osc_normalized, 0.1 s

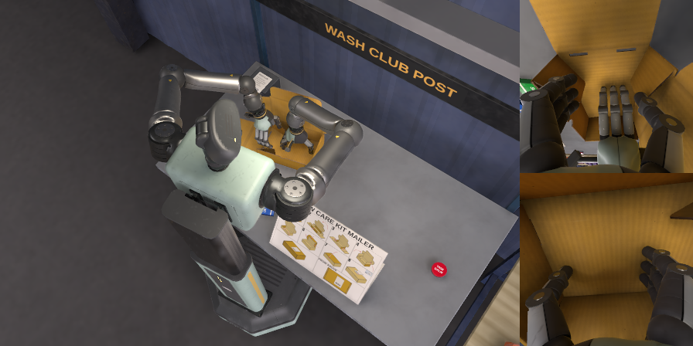R 483 -21 19, 0 1 -100, -8 100 1, 104, tips 0 -62 145, 23 59 147, 0 60 147, -23 60 146. L 461 89 79, 1 -28 -96, 100 -7 3, 85, tips 0 53 146, 23 -50 147, 0 -51 147, -23 -51 147. Base. Camera -398 -545 1864, 34 30 -89, 48 -87 -11

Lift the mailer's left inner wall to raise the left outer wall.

[0.000, 0.000, 0.000, 0.000, 0.000, 0.000, -0.59, 0.000, 0.000, 0.000, 0.000, 0.000, 0.000, 0.000, 0.000, 0.000, 0.000, 0.000, 0.000, -0.004, 0.058, 0.086, -0.039, 0.008, 0.001, -0.37, 0.000, 0.000, 0.000, 0.000, 0.000, 0.000, 0.000, 0.000, 0.000, 0.000, 0.000, 0.000, 0.000, 0.000, 0.000]
